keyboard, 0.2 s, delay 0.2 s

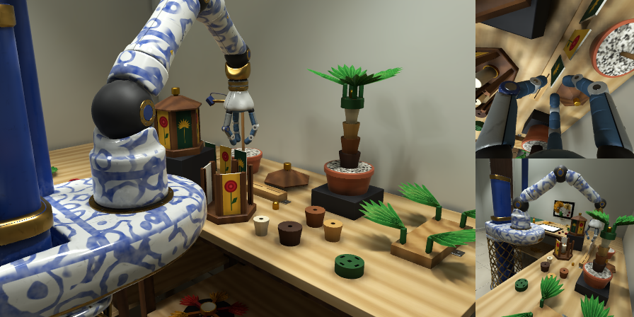R -1 334 1313, 0 100 -1, 74 0 68, 29, tips 0 -23 147, 20 11 147, -20 11 147. Base. Camera 1247, -1 29 96, 100 2 0

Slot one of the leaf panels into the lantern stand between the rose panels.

> x1
